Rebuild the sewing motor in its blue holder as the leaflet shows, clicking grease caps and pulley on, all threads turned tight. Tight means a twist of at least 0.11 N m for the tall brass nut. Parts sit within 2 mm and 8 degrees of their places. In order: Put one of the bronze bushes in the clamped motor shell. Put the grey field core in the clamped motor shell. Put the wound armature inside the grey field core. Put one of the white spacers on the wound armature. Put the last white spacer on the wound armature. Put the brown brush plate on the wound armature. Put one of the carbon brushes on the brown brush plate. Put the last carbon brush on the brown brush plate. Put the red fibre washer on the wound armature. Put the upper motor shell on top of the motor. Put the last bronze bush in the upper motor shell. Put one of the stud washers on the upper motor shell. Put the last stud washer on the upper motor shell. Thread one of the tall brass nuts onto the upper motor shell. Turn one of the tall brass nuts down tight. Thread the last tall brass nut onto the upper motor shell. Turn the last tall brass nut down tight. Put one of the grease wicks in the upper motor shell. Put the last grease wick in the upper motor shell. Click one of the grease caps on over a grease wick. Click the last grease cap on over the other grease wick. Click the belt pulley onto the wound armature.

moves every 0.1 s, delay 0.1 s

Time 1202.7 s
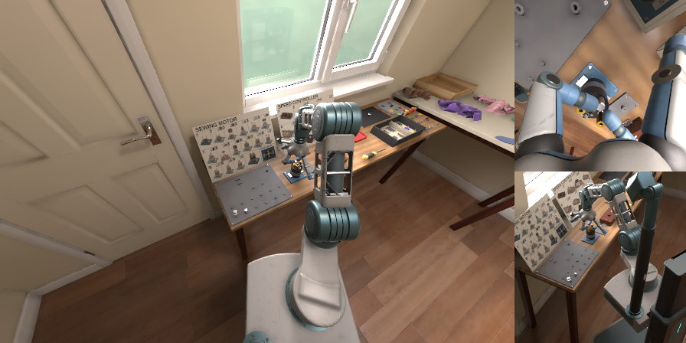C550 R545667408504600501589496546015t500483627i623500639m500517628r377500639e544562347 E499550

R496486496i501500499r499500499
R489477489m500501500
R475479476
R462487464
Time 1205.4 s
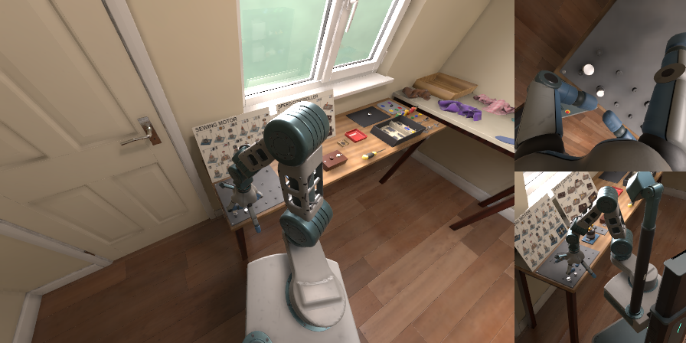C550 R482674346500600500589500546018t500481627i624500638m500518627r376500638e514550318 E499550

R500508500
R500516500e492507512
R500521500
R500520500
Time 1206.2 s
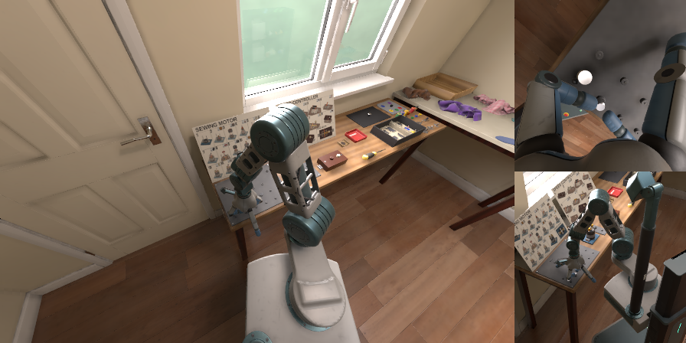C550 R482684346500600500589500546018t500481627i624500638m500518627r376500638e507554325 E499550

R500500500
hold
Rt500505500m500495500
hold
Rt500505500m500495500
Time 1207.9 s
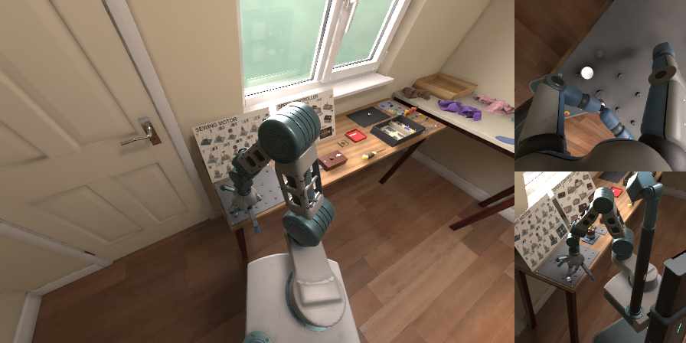C550 R482678346500600500589500546006t500488628i611500649m500512628r385500645e511552322 E499550

Rt500505496i494500503r507500505
hold
Ri495500503m500491492r502500501
Ri494500503r502500501
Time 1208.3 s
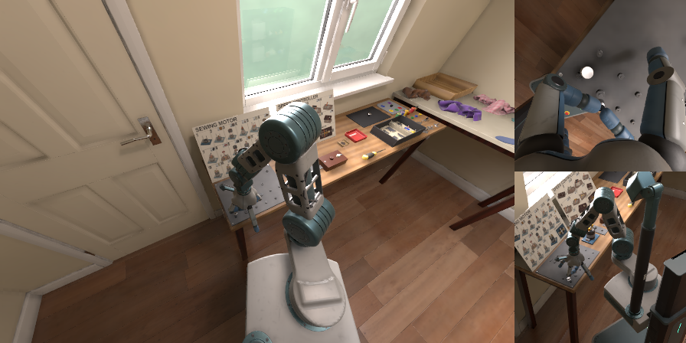C550 R482678346500600500589500546006t500488628i604500652m500512628r391500650e511551322 E499550

Ri494500503r503500502
Rr505500503
R501497501
R503488503
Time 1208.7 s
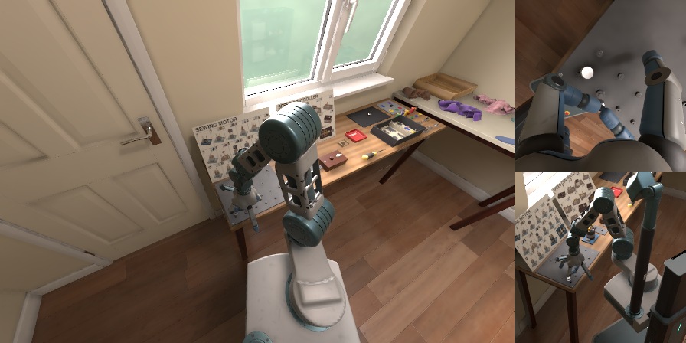C550 R482678346500600500589500546006t500488628i598500655m500512628r395500653e511551322 E499550

R508477506
R520470515r502500501
R532469525
R542475533500500499500
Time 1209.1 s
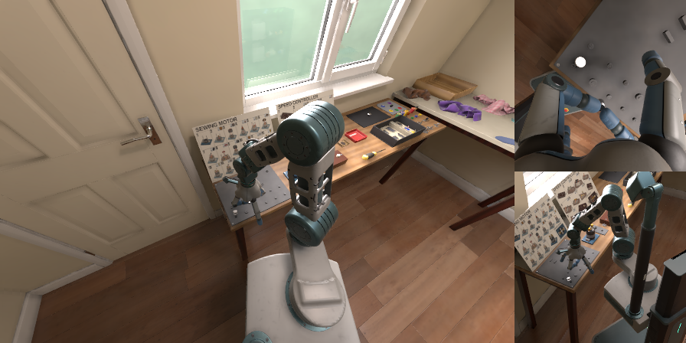C550 R490666352500600500589500546005t500488628i598500655m500512628r397500654e524548317 E499550

R547482537
R549488538500500498500r502500501
R550492539
R550495539
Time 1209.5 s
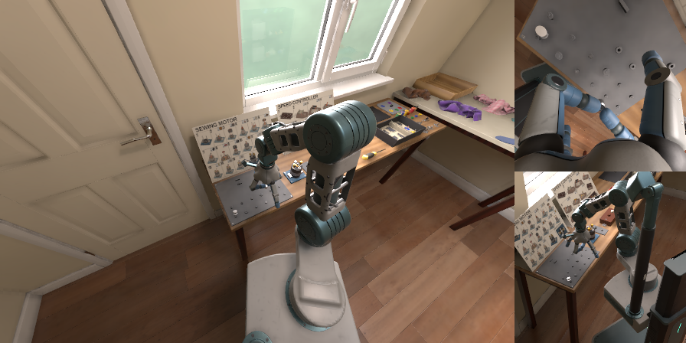C550 R510660368501600500588499547005t500488628i598500655m500512628r399500654e534548319 E499550

R550498539500500499500
R550499539501500498500
R549500538
R547500537
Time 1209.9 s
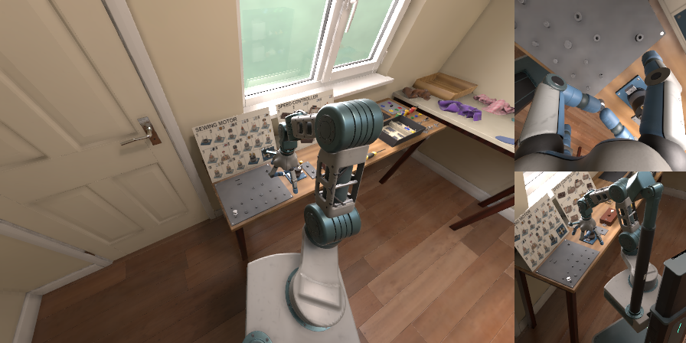C550 R529659383503600500588497547005t500488628i598500655m500512628r399500655e540550326 E499550

R544501534501500499500
R536503528
R528505522
R518507515501500499500
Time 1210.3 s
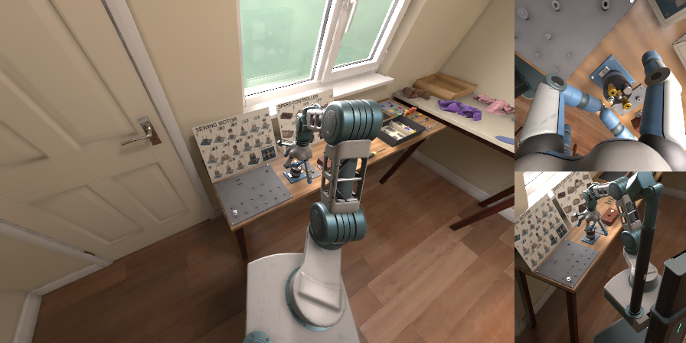C550 R546660396504600500588497547005t500488628i598500655m500512628r399500655e547555335 E499550

R510508508
R503506503
hold
R500500500
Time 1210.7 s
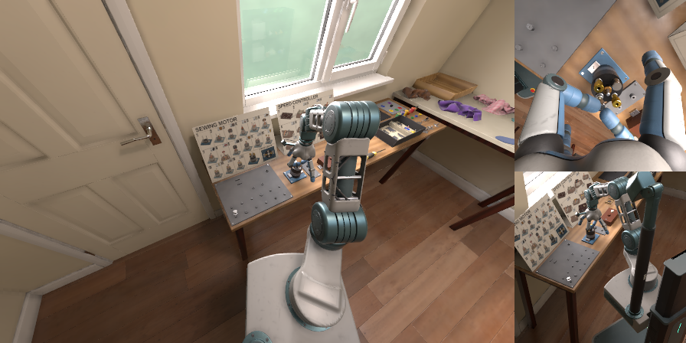C550 R550663400504600501588496547005t500488628i598500655m500512628r399500655e549557339 E499550

hold
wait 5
R500501500
R500503500
R500505499
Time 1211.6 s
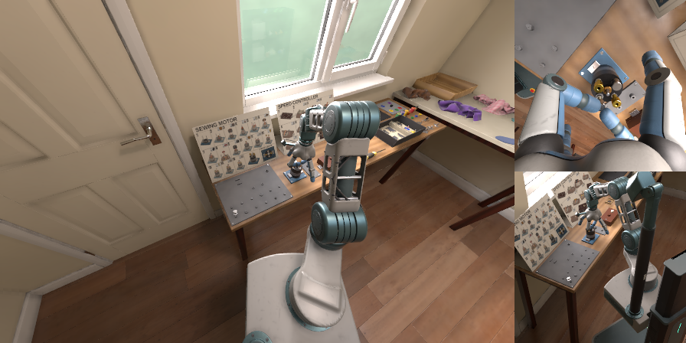C550 R550663400504600501588495547005t500488628i598500655m500512628r399500655e549557340 E499550

R500505499
R500505500
R500506501
R500506500
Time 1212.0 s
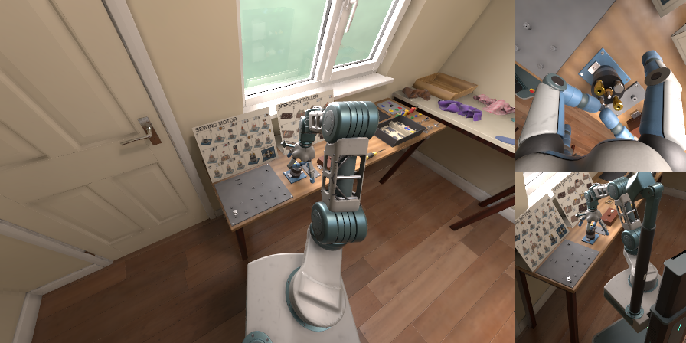C550 R550666400504600501588495547005t500488628i598500655m500512628r399500655e549558341 E499550

R500504500
R500503500
R500504500
R500505500
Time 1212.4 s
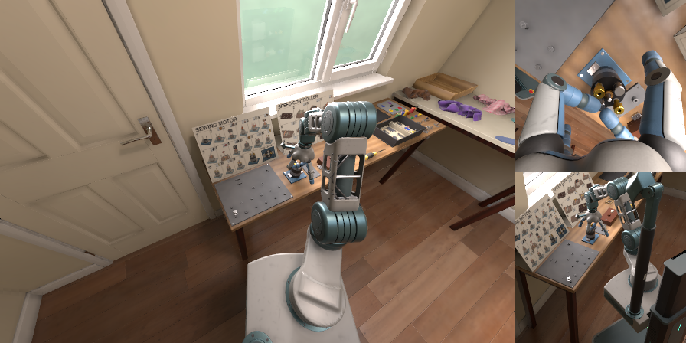C550 R550667400504600501588495547005t500488628i598500655m500512628r399500655e549559341 E499550

R500506500
R500506500t500503498i501500500m500494494
Rt500502500i505500497m500496497r497500498
Ri509500495r493500496
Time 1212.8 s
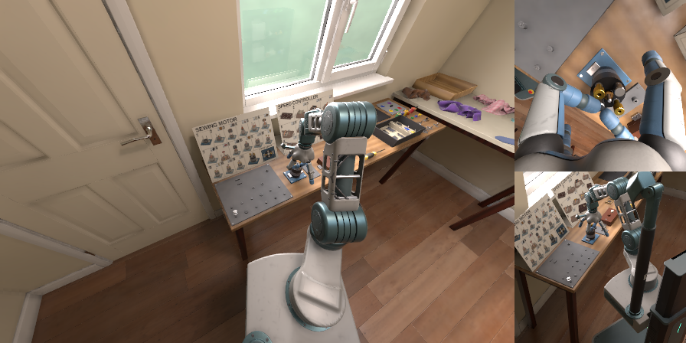C550 R550667400504600502588495547005t500488627i598500655m500512627r399500655e549559342 E499550

Ri510500494r492500495
Ri509500495r492500495
R500504500
R500501500
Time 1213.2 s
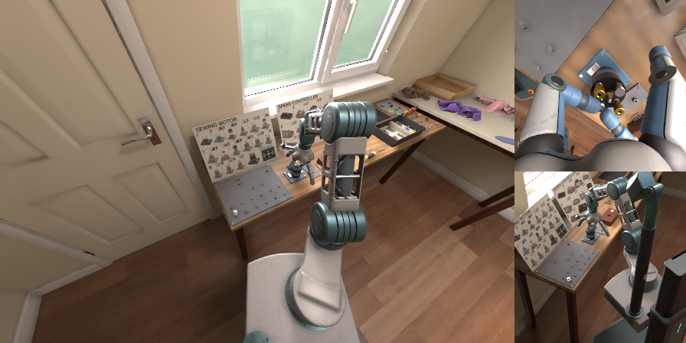C550 R550667400504600502588495547006t500488626i608500650m500513627r392500650e549559342 E499550

R500499500i502500499r498500498
R500497500
R500497500
R500497500t500502498m500495495
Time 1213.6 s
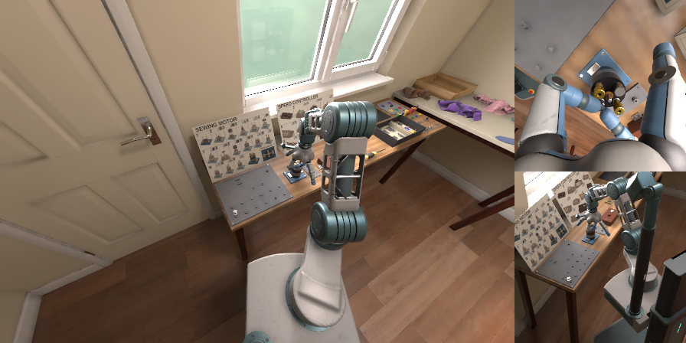C550 R550667399504600501588496547005t500488628i612500648m500513628r389500648e549559341 E499550

Ri499500501m500494494r501500501
hold
Rt500503497i498500501m500493493r503500502
Rt500504496i500500499m500493492r504500503
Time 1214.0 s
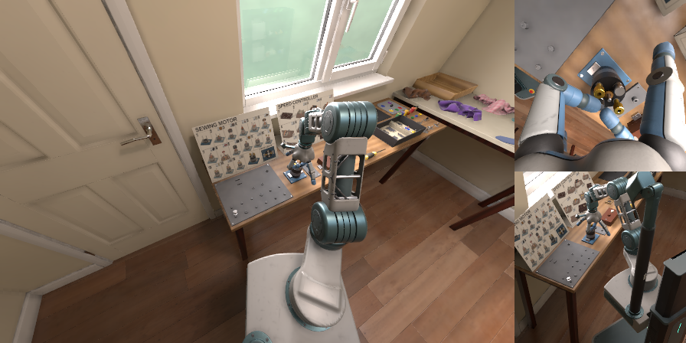C550 R550667399504600501588496547005t500488628i612500648m500512629r389500648e548559341 E499550

Ri499500500m500492492r505500503
Ri494500503m500492491r506500503
R500500500t500505495i493500504m500491490r507500504
Ri493500504
